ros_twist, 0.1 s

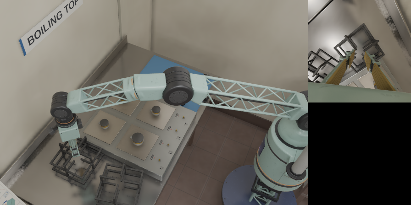R 957 559 952, 0 0 -100, 73 -69 0, 42. Camera 269 1171 2376, 26 -57 -78, -89 -45 3

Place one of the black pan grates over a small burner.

twist: {linear: {x: -0.007, y: -0.049, z: 0.125}, angular: {x: 0.00, y: 0.00, z: 0.00}}
gripper: {position: 0.029}
